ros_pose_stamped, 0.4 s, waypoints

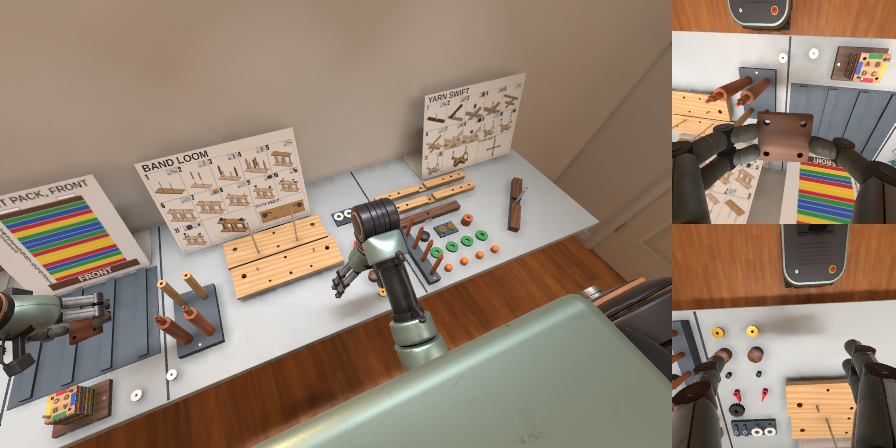R 393 -216 135, 0 0 -100, 0 100 0, 126, tips 0 -75 146, 12 74 147, -12 74 147. L 459 330 249, 19 -15 -97, 1 99 -15, 46, tips 0 33 130, 12 -31 130, -12 -31 131. Base. Camera 121 -27 787, 56 -23 -80, -38 -92 0
right_pose: {position: {x: 0.3931, y: -0.2160, z: 0.1351}, orientation: {x: 0.000, y: -1.000, z: 0.000, w: 0.001}}
right_gripper: {position: 0.1261}
right_thumb: {thumb_x: 0.0000, thumb_y: -0.0749, thumb_z: 0.1456}
right_index: {index_x: 0.0115, index_y: 0.0736, index_z: 0.1467}
right_middle: {middle_x: -0.0115, middle_y: 0.0736, middle_z: 0.1467}
left_pose: {position: {x: 0.4590, y: 0.3296, z: 0.2494}, orientation: {x: -0.004, y: 0.993, z: -0.073, w: 0.097}}
left_gripper: {position: 0.0464}
left_thumb: {thumb_x: 0.0000, thumb_y: 0.0327, thumb_z: 0.1298}
left_index: {index_x: 0.0115, index_y: -0.0308, index_z: 0.1305}
left_middle: {middle_x: -0.0115, middle_y: -0.0308, middle_z: 0.1305}
base: {forward: 0.0000, left: 0.0000, turn_left: 0.000}

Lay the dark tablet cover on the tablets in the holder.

right_pose: {position: {x: 0.3932, y: -0.2159, z: 0.1350}, orientation: {x: 0.000, y: -1.000, z: 0.000, w: 0.001}}
left_pose: {position: {x: 0.4463, y: 0.4604, z: 0.1609}, orientation: {x: -0.018, y: 1.000, z: -0.001, w: 0.001}}
left_gripper: {position: 0.0317}
left_thumb: {thumb_x: 0.0000, thumb_y: 0.0283, thumb_z: 0.1281}
left_index: {index_x: 0.0115, index_y: -0.0283, index_z: 0.1294}
left_middle: {middle_x: -0.0115, middle_y: -0.0273, middle_z: 0.1297}
base: {forward: 0.0000, left: 0.0002, turn_left: 0.000}
